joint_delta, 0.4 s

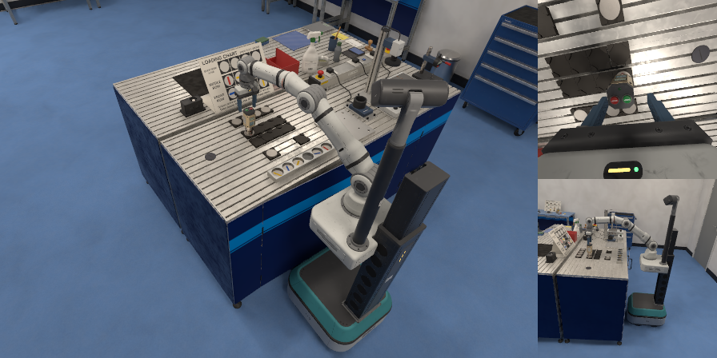R joints -12 49 46 0 85 15, 745 148 1083, 0 0 -100, 5 100 0, 70. Torso joints 500. Base. Camera -477 921 2071, 55 -42 -72, -58 -82 3

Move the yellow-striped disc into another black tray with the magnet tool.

R510496567501438489500 B500500500
